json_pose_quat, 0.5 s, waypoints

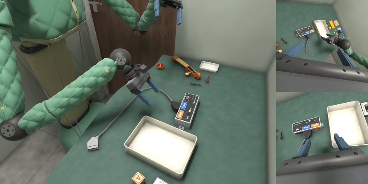R 687 -127 148, 66 3 -75, 4 -100 -1, 78. L 644 136 381, 30 -72 -63, -62 -65 44, 110. Camera 948 -657 725, -39 62 -68, 88 48 -7
{"right": {"position": [0.687, -0.127, 0.148], "rotation": [0.011, -0.935, -0.018, -0.353], "gripper": 0.078}, "left": {"position": [0.644, 0.136, 0.381], "rotation": [0.333, 0.866, -0.255, 0.273], "gripper": 0.110}}

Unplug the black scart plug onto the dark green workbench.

{"right": {"position": [0.722, -0.036, 0.087], "rotation": [0.009, -0.943, -0.025, -0.332], "gripper": 0.072}, "left": {"position": [0.643, 0.138, 0.381], "rotation": [0.333, 0.866, -0.255, 0.274]}}
